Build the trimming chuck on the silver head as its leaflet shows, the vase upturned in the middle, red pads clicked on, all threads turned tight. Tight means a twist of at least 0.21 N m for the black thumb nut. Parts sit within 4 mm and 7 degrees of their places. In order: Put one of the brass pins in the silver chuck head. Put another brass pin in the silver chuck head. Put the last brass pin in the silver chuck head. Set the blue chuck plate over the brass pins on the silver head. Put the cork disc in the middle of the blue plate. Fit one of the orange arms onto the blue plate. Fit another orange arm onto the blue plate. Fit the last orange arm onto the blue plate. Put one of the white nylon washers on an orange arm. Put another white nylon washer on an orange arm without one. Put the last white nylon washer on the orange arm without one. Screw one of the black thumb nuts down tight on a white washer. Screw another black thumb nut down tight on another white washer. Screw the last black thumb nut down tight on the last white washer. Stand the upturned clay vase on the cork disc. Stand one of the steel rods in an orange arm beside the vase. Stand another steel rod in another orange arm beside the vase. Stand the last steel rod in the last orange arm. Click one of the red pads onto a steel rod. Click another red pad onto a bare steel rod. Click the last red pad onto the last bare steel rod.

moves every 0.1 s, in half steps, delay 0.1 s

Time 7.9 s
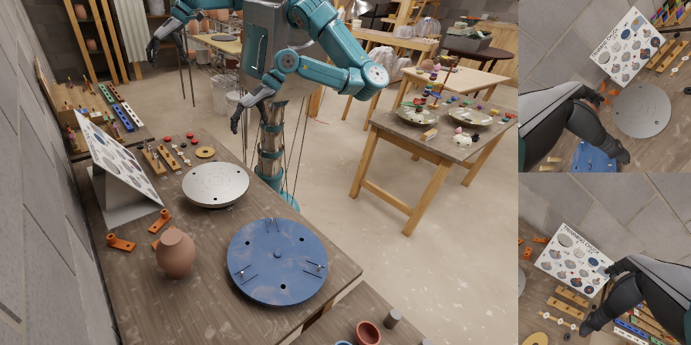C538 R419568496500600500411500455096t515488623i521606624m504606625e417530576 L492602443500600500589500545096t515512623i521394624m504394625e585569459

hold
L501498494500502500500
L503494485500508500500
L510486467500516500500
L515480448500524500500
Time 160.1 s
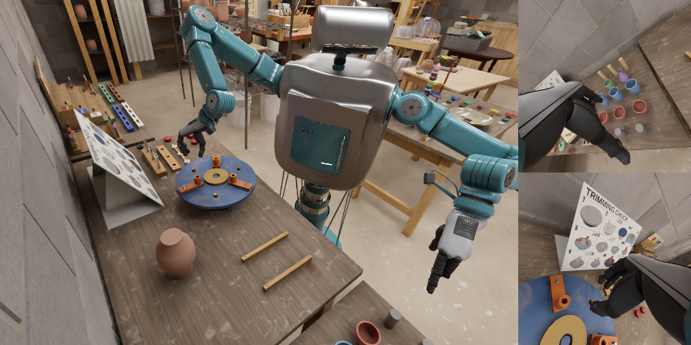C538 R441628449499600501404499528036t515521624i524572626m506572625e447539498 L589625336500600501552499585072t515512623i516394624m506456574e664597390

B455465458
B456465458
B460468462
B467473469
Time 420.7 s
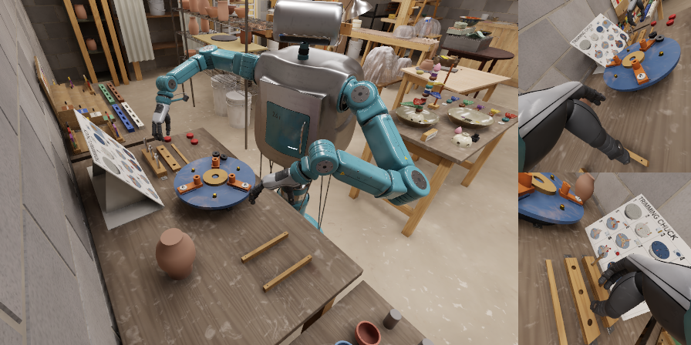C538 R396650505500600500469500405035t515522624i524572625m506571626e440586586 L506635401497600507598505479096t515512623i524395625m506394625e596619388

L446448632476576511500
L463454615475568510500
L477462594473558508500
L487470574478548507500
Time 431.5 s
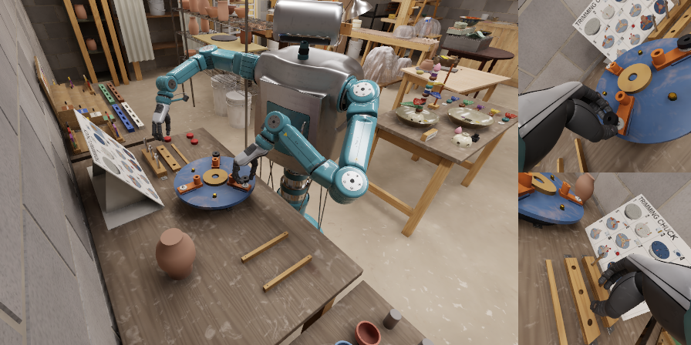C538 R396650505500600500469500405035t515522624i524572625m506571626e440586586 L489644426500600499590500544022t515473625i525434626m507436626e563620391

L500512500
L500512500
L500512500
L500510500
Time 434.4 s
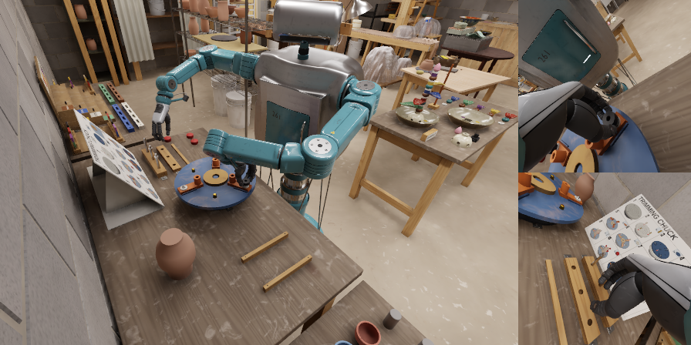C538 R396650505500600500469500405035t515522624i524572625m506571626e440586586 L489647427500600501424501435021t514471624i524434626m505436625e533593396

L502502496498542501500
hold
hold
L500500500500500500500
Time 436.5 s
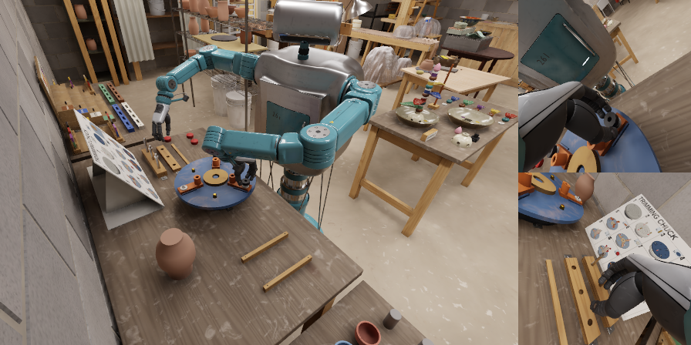C538 R396650505500600500469500405035t515522624i524572625m506571626e440586586 L488646426500600500448500414033t514477625i524428626m505430625e542590389

L500498500502396499500i500501500m501499500
L500500500502396499500
L500500500502396499500e585486466
L500500500501400502500
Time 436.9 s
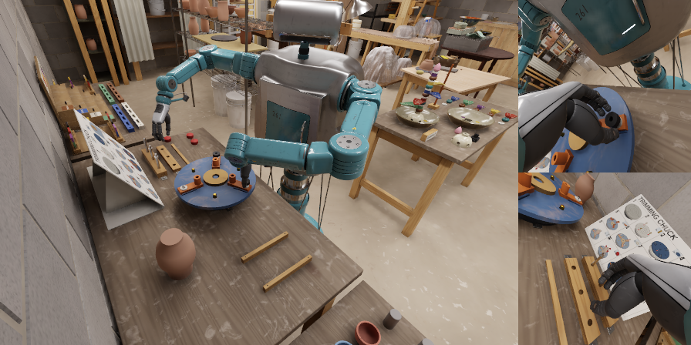C538 R396650505500600500469500405035t515522624i524572625m506571626e440586586 L488646426501600499521499402035t515478625i524428626m507428625e559589381

L501498502501408502500m500501500
L501500502502416499500
L501500502502422499500
L502500503502424499500e525508496
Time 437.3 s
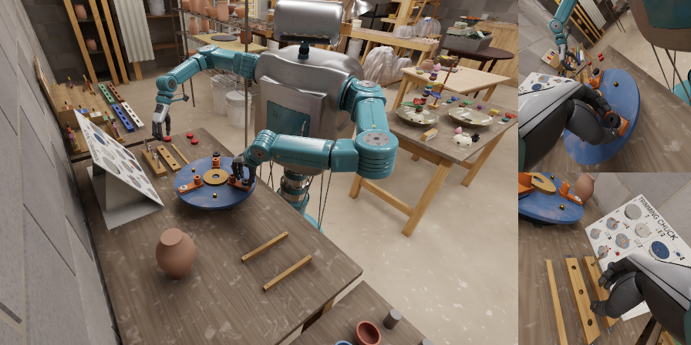C538 R396650505500600500469500405035t515522624i524572625m506571626e440586586 L488646426501600499576499435035t515478625i524428626m507429625e569582378

L501502502502420499500
L500502500500414500500
L499498498500408500500
L497498500500400500500
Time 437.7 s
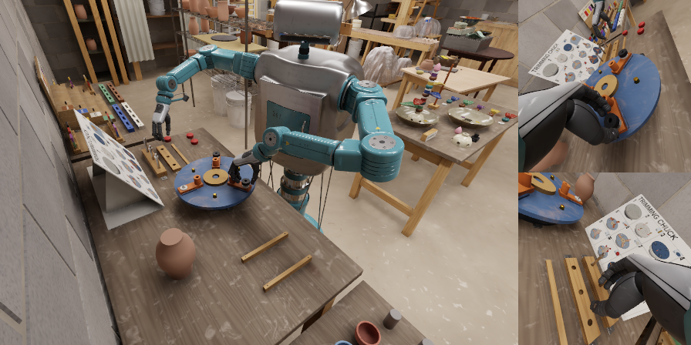C538 R396650505500600500469500405035t515522624i524572625m506571626e440586586 L489646427501600500599499489035t515478625i524428626m507429625e569589379

L497500500499396498500
L497502500499396498500
L499502498499396498500
L500502500498396497500e401504545
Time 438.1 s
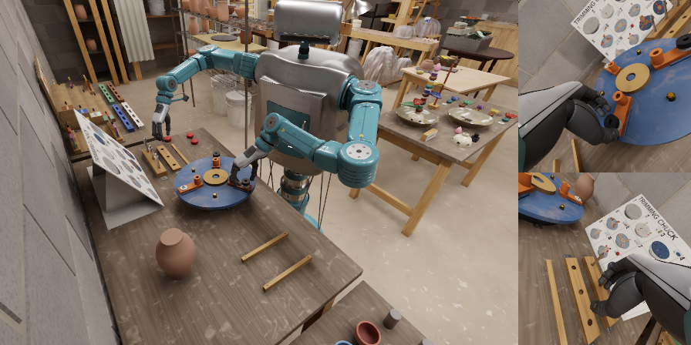C538 R396650505500600500469500405035t515522624i524572625m506571626e440586586 L488646427500600501580499560035t515478625i524428626m507429625e554598385

L501500502498400497500e401464545
L500498500498416497500e418454541
L501500502498438497500e445466530
L503500500499466498500
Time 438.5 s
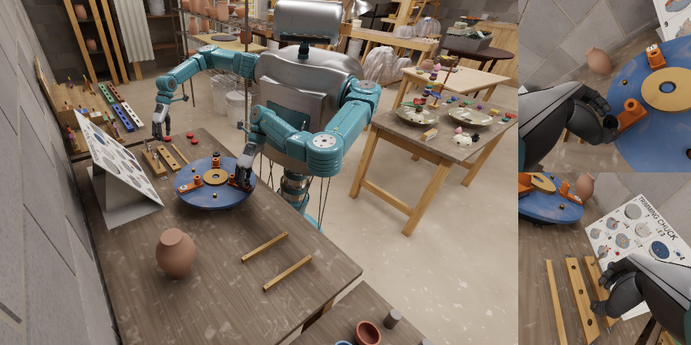C538 R396650505500600500469500405035t515522624i524572625m506571626e440586586 L488646427499600501527500596035t515478625i524428626m507429625e537591393

hold
hold
L500502500t500499500i500501500
L503508498500504497500t500494500i500506500m500504501e500488497
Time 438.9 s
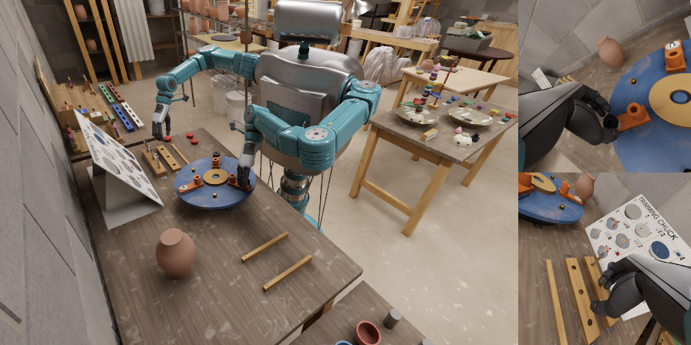C538 R396650505500600500469500405035t515522624i524572625m506571626e440586586 L489646427499600500518500598035t515478625i524428626m507429625e536591393

L508512497499506496500e502482496
L506508498499516498500t500494500i500506500m500505500e505474493
L503502500500530500500t500500499i500506500m500506500e514472486
L502500499501554502500i500506500m500506500
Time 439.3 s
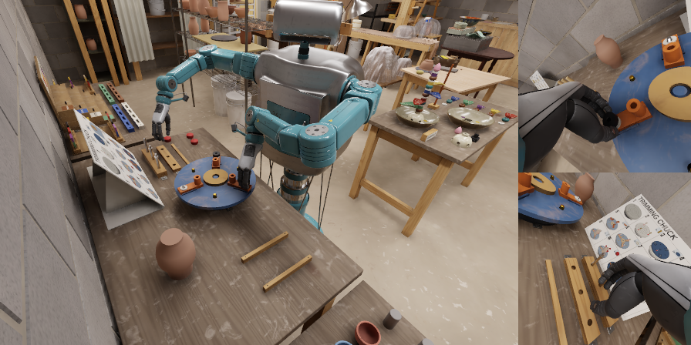C538 R396650505500600500469500405035t515522624i524572625m506571626e440586586 L490647426501600500527500596026t515475625i524434626m507433626e538586392

L499500498501576502500i500501500m500506500
L500500500501594502500m500506499
L501500502503602500500i499504499m500501499
L501498502503604500500t500494499i499508498m500503498
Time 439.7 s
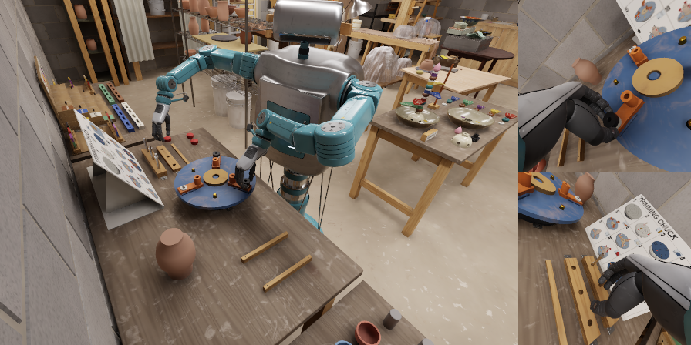C538 R396650505500600500469500405035t515522624i524572625m506571626e440586586 L490647426501600500575500566024t515476624i524434626m507440626e552581383

L500498503501604502500t501490498i499510497m500504498e583470470
L501500504501604502500t501487497i499510497m499505498
L502498503503600500500t501489498i498511497e541450493
L502498503504582502500i498513497
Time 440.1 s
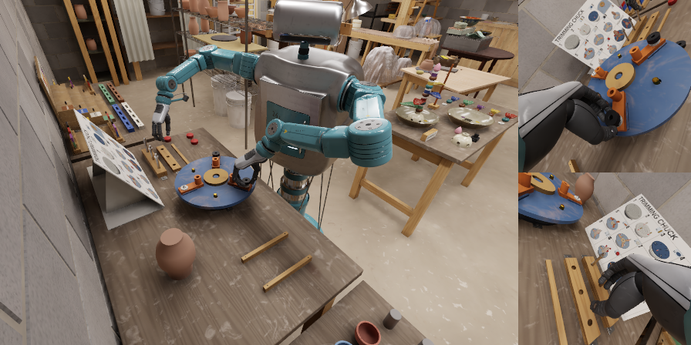C538 R396650505500600500469500405035t515522624i524572625m506571626e440586586 L489648426501600499600498497018t515472623i525434626m506442624e565573379

L502498503504562502500t501493499i498513497
L502498503503552500500i498514496
L503498500502548499500i498514496
L503498500500550500500e496522498
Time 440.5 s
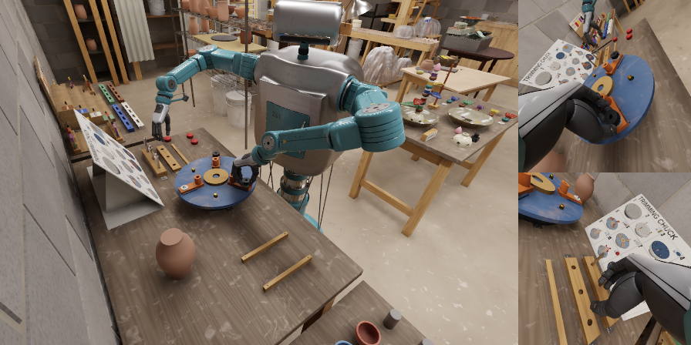C538 R396650505500600500469500405035t515522624i524572625m506571626e440586586 L489648426500600499588500453018t514471624i524433627m506442624e564564381

L504498502500554500500t502494498e512572486
L506498501502558499500t502493498i498515496e509592488
L506498501502564496500i498514496e493584498
L508498501500582497500i498513496
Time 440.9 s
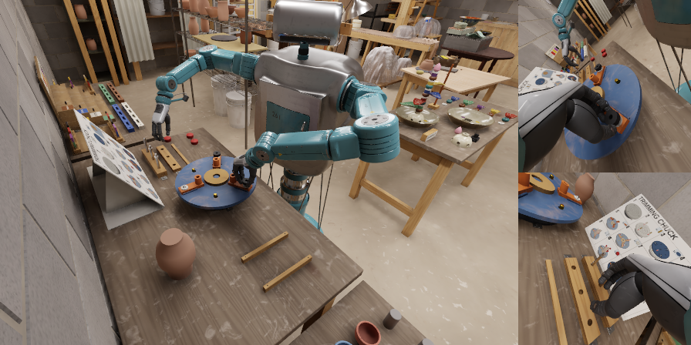C538 R396650505500600500469500405035t515522624i524572625m506571626e440586586 L489647426500600499563500422018t515471623i524433627m506442624e564580379

L508500501502598499500
L510500500502604499500e421526529
L509498498500598497500t502495499e422510533
L510498497500574497500t503495499e438504528
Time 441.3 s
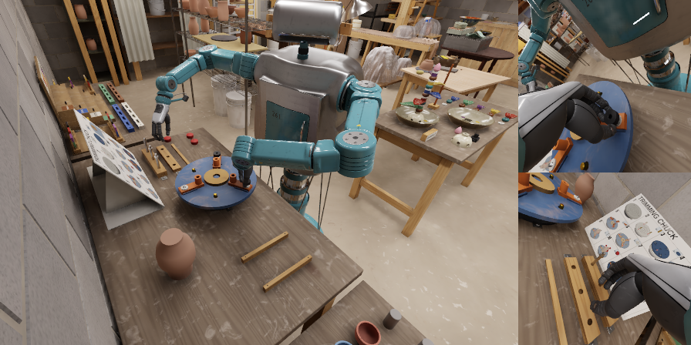C538 R396650505500600500469500405035t515522624i524572625m506571626e440586586 L488648427499600500500500400018t514470623i524432627m505441624e550587384

L511498494500548497500i498515496m501505498
L509498493499538496500i498515496
L509498493499536496500
L511498491498536497500m500504498
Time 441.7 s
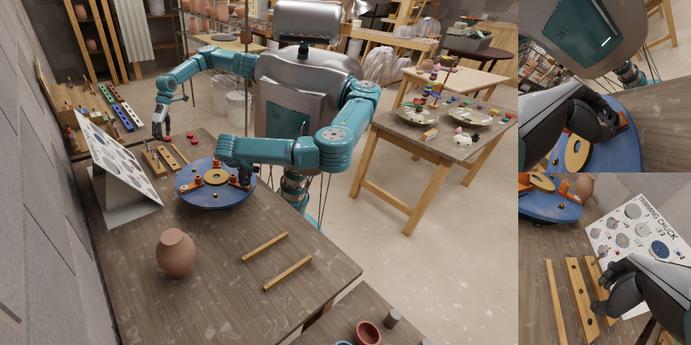C538 R396650505500600500469500405035t515522624i524572625m506571626e440586586 L488647428499600501464500407018t513471623i524433627m506441625e543588388

L510500490498544497500t504493498
L510500490498568497500e452486533
L510500490499582498500e447478539
L509498488498562497500t506493498i498514495m500505498
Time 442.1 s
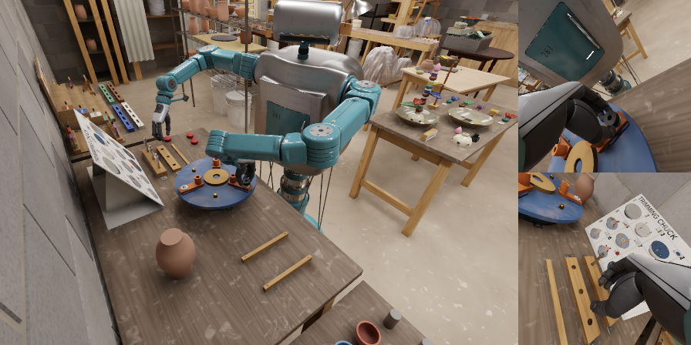C538 R396650505500600500469500405035t515522624i524572625m506571626e440586586 L489647428499600501430500428019t512472623i524434627m506441624e534586395

L507498487498534497500
L506498485498522497500
L504498486496520498500t507490498i499512497m501503499
L504498486496518498500
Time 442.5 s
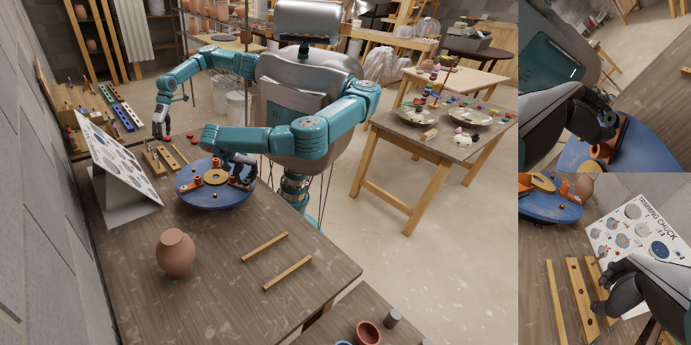C538 R396650505500600500469500405035t515522624i524572625m506571626e440586586 L489648428500600501414501449019t512473623i523436626m505443624e531586398

L504498486498516497500
hold
Lt508490498i498512496
hold
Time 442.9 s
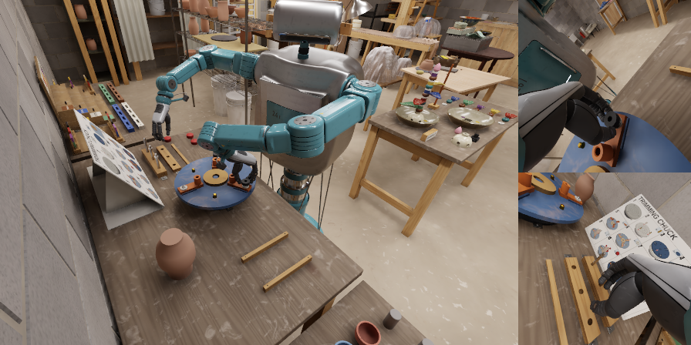C538 R396650505500600500469500405035t515522624i524572625m506571626e440586586 L489647428500600501409501458019t512473623i524436626m506442624e529586399

hold
hold
L500500497500500500500t509489498
hold
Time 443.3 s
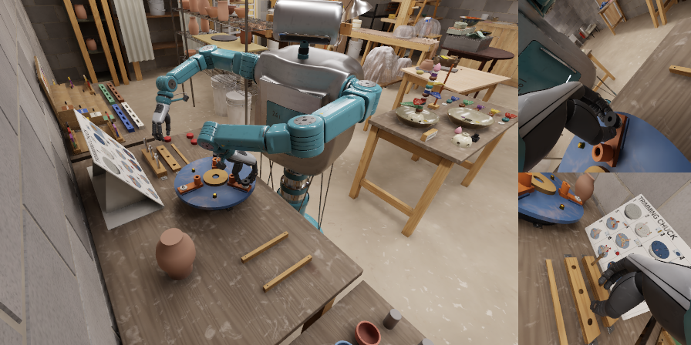C538 R396650505500600500469500405035t515522624i524572625m506571626e440586586 L489647428500600501409501458019t512474624i524436626m506442624e529586399

hold
hold
hold
L502500499500500500500
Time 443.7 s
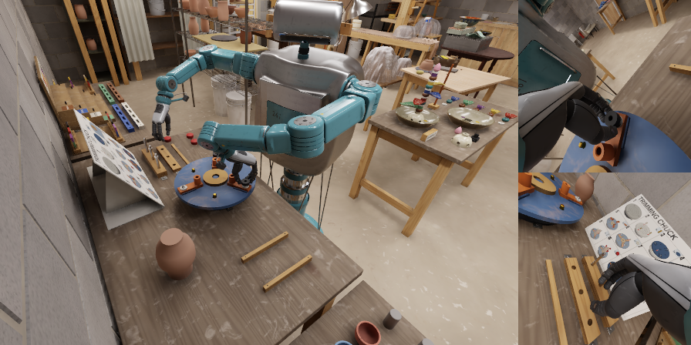C538 R396650505500600500469500405035t515522624i524572625m506571626e440586586 L489648428499600502409500458019t515474624i524436626m507444624e529586399

hold
L500500497
Lm499500500
L500500500500500500500
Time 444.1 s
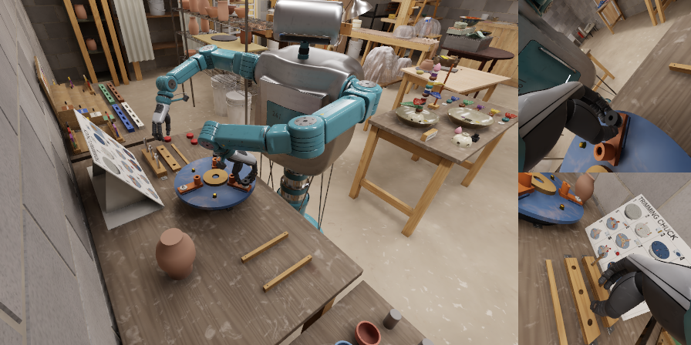C538 R396650505500600500469500405035t515522624i524572625m506571626e440586586 L489648429499600502409500459018t516473624i524436626m507444624e529586399

hold
hold
Lt503490498m500501499
L500500497t502492498i498509497
L504500489496496495500t501497499i499503499m501500500
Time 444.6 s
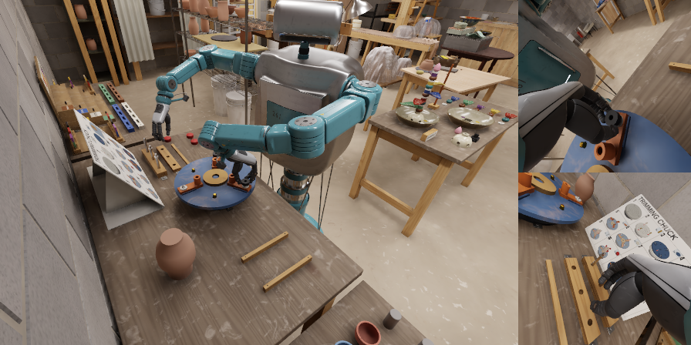C538 R396650505500600500469500405035t515522624i524572625m506571626e440586586 L488648429498600503409499459018t517473624i524436626m506444623e530586399

L508498484495490494500t500501500i500499500m500499501
L508492484495478494500t501501500m500498500
L507490487496464495500t502502500i500498500m500498500
L505492491498442497500t502502500i500498500m500500499e533498471
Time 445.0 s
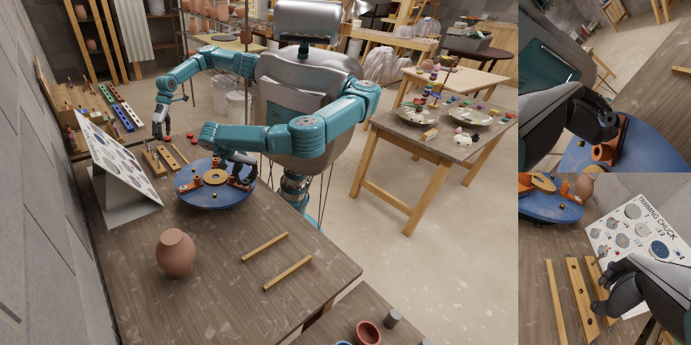C538 R396650505500600500469500405035t515522624i524572625m506571626e440586586 L489647427500600500414500449024t515476624i524434626m505439625e532586397

L503494495499422498500t501505500i500493500m500496499e548498460
L500496497499406498500t500506500i500494499m500492498
L500496497500398497500t499503500i500496499m501491498e576500451
L500496500502394496500t499499500m501493499
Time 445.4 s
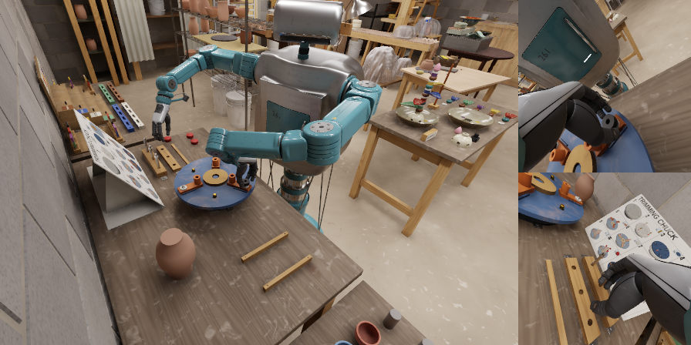C538 R396650505500600500469500405035t515522624i524572625m506571626e440586586 L490646426500600499455499410036t516481624i524428626m506431624e544586387

L501496502500394497500t499497500m501497501
L501498502502396499500i500501500m500501501e584482464
L501498502502398499500
L501498502502406499500
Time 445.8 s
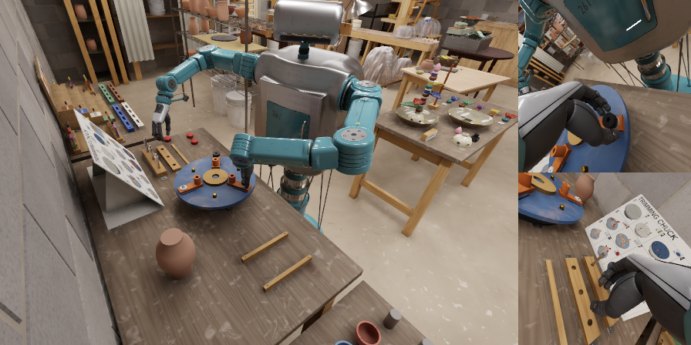C538 R396650505500600500469500405035t515522624i524572625m506571626e440586586 L490646426500600498529498404036t515479624i524428625m506427625e561582380

L501498504502416499500e538444490
L500498503502424499500
L500498503503432500500
L502500503503440500500e507478502
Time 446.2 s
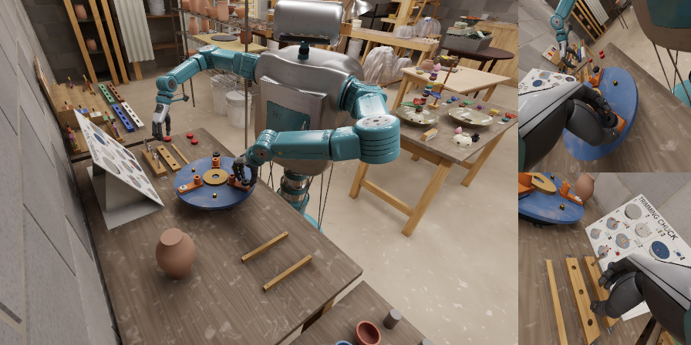C538 R396650505500600500469500405035t515522624i524572625m506571626e440586586 L490646426501600499578498437035t515479624i524429625m506428625e566570379

L502500503502442499500
L500502500499432498500
L499500498499420498500
L499500498498410501500
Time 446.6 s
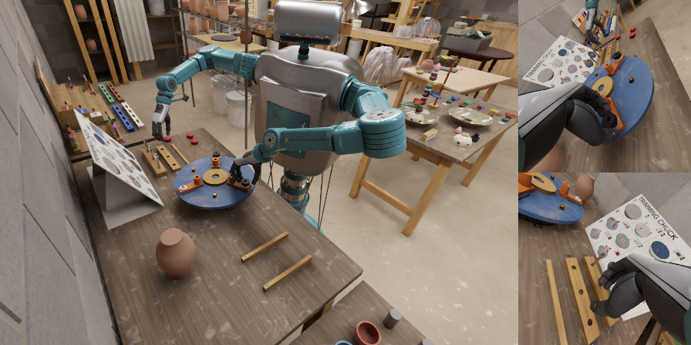C538 R396650505500600500469500405035t515522624i524572625m506571626e440586586 L490646427502600500598498479035t515479624i524429625m506428625e567574379

L499500498498402501500
L499500498497398500500
L499502498499396498500e412530534
L498502501499396498500
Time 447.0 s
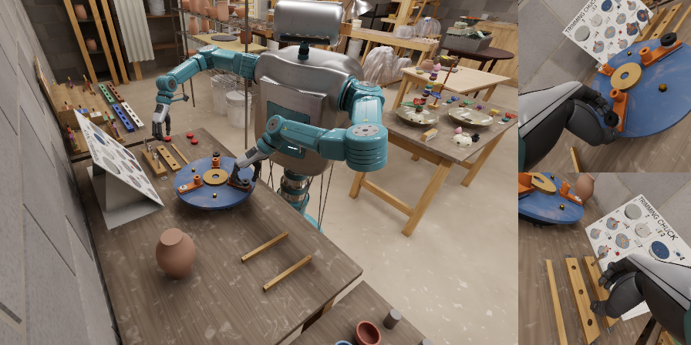C538 R396650505500600500469500405035t515522624i524572625m506571626e440586586 L490646426501600500588499548035t515479624i524428625m506428625e554583382

L500502503498396497500e403514551
L501502502498404497500e413490551
L500500500498422497500e432476543
L501500502499448498500e456478532
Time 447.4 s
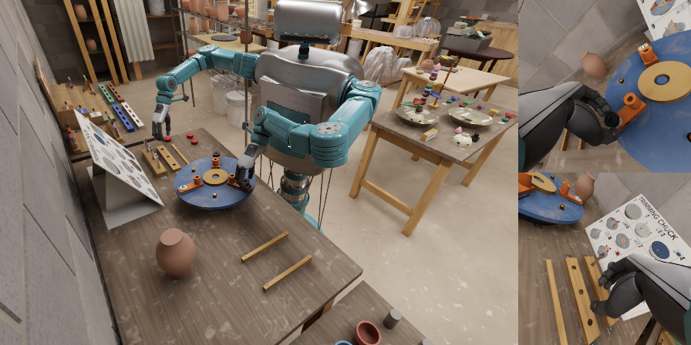C538 R396650505500600500469500405035t515522624i524572625m506571626e440586586 L490646426500600500535500594035t515479624i524428625m506428625e537583392

L501500502499474498500
L500500500
hold
hold
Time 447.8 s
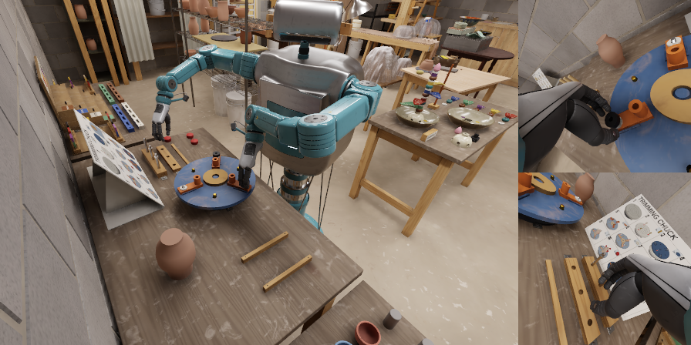C538 R396650505500600500469500405035t515522624i524572625m506571626e440586586 L490646426501600500518500598035t515479624i524428625m506428625e535582394

hold
Le505520496
Le509538495
L500502497500502500500t500497500i500504500m500503500e509538495
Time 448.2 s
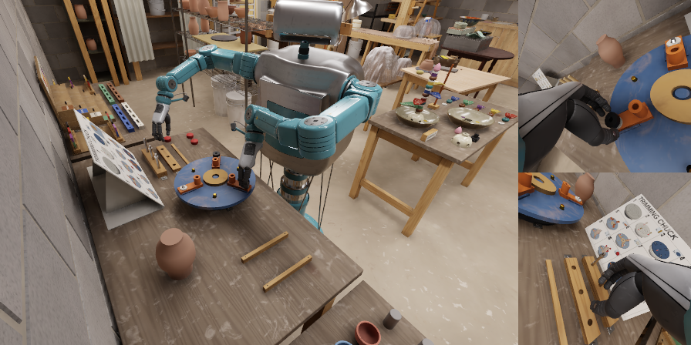C538 R396650505500600500469500405035t515522624i524572625m506571626e440586586 L490646426501600500519500598035t515479624i524428625m506428625e536586393

L498506497t500496500i500505500m500504500e508522497
L498510497501508502500i500505500m500504500
L499506498500520503500t500497500i500505500m500504500
L502504499498536501500t500502500i500505500m500504500
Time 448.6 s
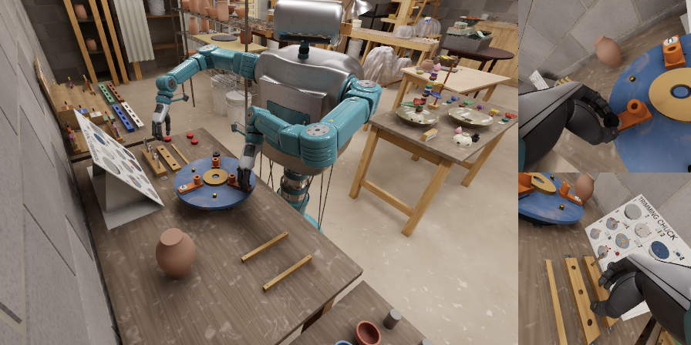C538 R396650505500600500469500405035t515522624i524572625m506571626e440586586 L489647426500600500526500597027t515476624i524434625m506433625e538588392

L499500498500558500500i500505500m500504500
L499500498501580502500i500500499m500504500e556466461
L501500502501594502500i500499499m500504500
L501498502501602502500m500504500e586466458
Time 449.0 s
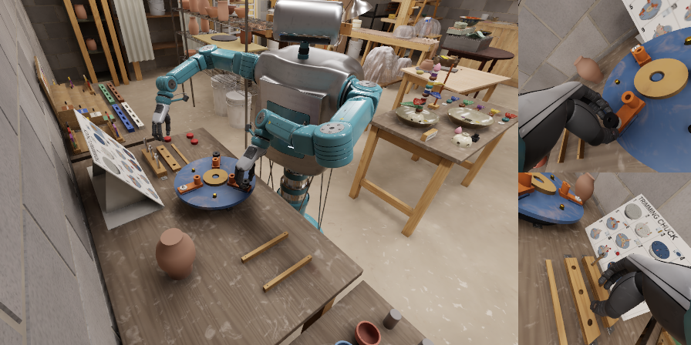C538 R396650505500600500469500405035t515522624i524572625m506571626e440586586 L489648426500600500571500570027t515478624i524434625m506438625e548582385

L501498502501604502500m500504500
L501498502501604502500t500495500i499502500m500500499e583466473
L501500502503604500500t501490499i499505499m500501499
L500498503503596500500t501487497i499508498m500503498e535444496
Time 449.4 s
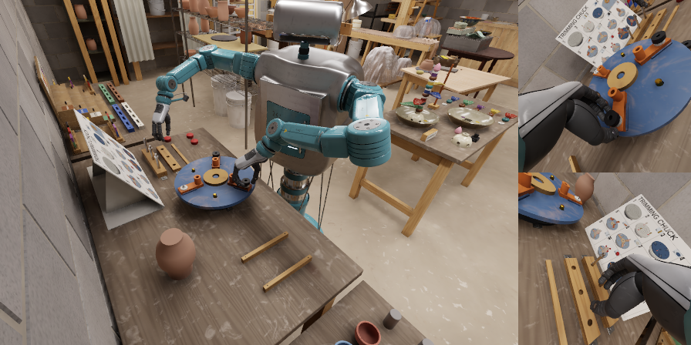C538 R396650505500600500469500405035t515522624i524572625m506571626e440586586 L489648426501600499600499502022t515474624i524433626m506440624e564575379

L500498503504574502500
L500498503504556502500t501491498i499510498m500505499
L502498503503548500500
L501498502500544500500i499511497
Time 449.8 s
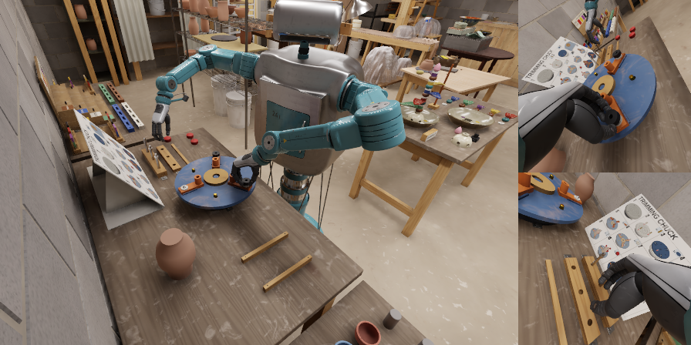C538 R396650505500600500469500405035t515522624i524572625m506571626e440586586 L489648426500600500590500456018t515470623i524432626m506442624e564564381

L500498500500546500500i499512497e496514498
L500498500500550500500e516568482
L504498499502554499500t501491498i499513497m500504499e516594482
L506498501502558499500
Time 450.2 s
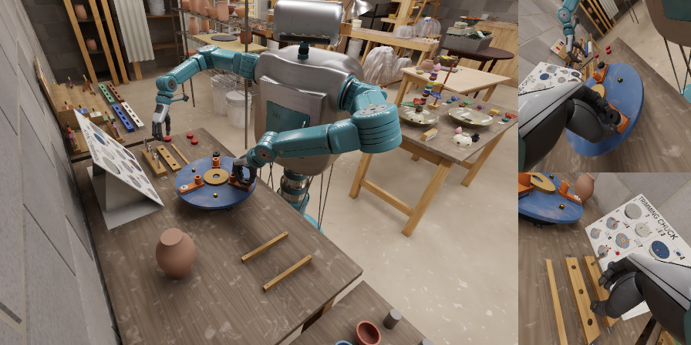C538 R396650505500600500469500405035t515522624i524572625m506571626e440586586 L489647426499600499569500428017t515470623i524433626m506443624e565573379

L506500501500576497500
L507500502499594498500
L508500501502604499500i498513497
L509500498500606497500m499505498e420522535
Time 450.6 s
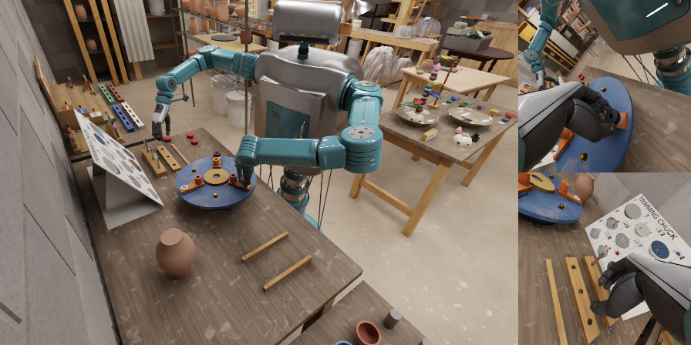C538 R396650505500600500469500405035t515522624i524572625m506571626e440586586 L488647426498600500514500401017t515469623i525431627m506442625e555585382

L510500497500606497500t502493498e415508541
L511500494499606498500m500506497e417500547
L509502493498606497500i498514496e423498551
L510502490496604498500t504493498i498515496e428486551
